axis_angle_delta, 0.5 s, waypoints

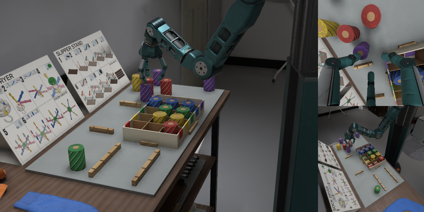R 444 -329 132, 4 -4 -100, -38 92 -6, 59, tips 0 -38 152, 33 19 152, -32 19 152. Base. Camera 341 1418 729, 4 -92 -39, -100 -3 -2

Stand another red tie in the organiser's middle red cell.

position: 1.9 -10.0 -1.4; rotation: 0.20 0.10 -0.98 16.4; gripper: 5.9; thumb: 0.0 0.0 0.0; index: -0.1 0.0 0.0; middle: 0.0 0.0 0.0
base: 0.0 0.0 0.0
